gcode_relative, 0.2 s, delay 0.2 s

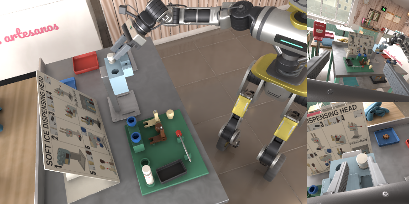R 512 -470 283, 71 -42 -57, -51 -86 -1, 38. L 348 337 395, 59 -80 -7, -80 -60 8, 110. Camera 895 131 833, -41 -48 -78, -66 75 -11

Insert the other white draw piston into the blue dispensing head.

T1 G91 G1 X24.4 Y39.4 Z4.4 A-0.1 B-0.3 C5.2 S48.4
